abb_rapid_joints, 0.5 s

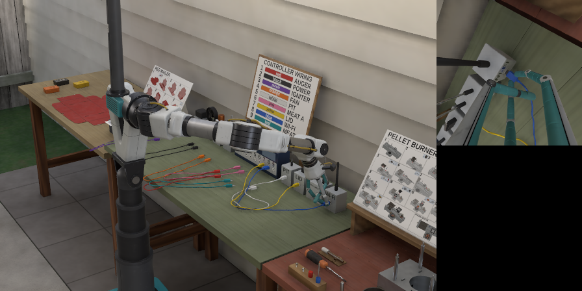R joints 99 64 -121 77 -91 44 9, 659 -459 55, 43 -3 -90, -90 -12 -42, 48, tips 0 54 154, 10 15 202, -14 14 202. Torso joints 416. Base. Camera -908 -2318 1330, 46 80 -40, 87 -50 0
MoveAbsJ [99.0,64.2,-120.7,77.4,-90.6,43.9,9.3], vmax, fine, tool0;
g_MoveTo 48.0;
Set_thumb [0.0,53.6,154.5];
Set_index [10.4,14.8,201.6];
Set_middle [-13.9,13.7,202.2];
Set_torso [415.8];
Set_base [0.0,0.0,0.0];

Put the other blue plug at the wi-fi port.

MoveAbsJ [98.6,63.5,-120.4,76.3,-90.3,43.3,8.9], vmax, fine, tool0;
g_MoveTo 34.8;
Set_thumb [0.0,53.2,154.6];
Set_index [-7.4,6.4,195.4];
Set_middle [7.4,5.2,195.4];
Set_base [0.1,0.0,0.0];
